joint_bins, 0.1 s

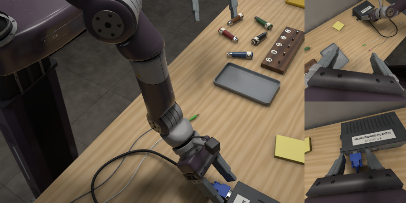R joints -22 63 60 43 35 -37 170, 554 -76 43, 74 -8 -66, -11 -99 0, 60. L joints 45 34 21 117 75 45 5, 373 289 257, 42 -54 -73, -83 -56 -6, 94. Torso joints 930. Camera 588 -505 733, -32 62 -71, 89 46 0

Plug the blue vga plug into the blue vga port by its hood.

127 118 134 134 128 126 130 163 128 128 128 128 128 128 128 255 128
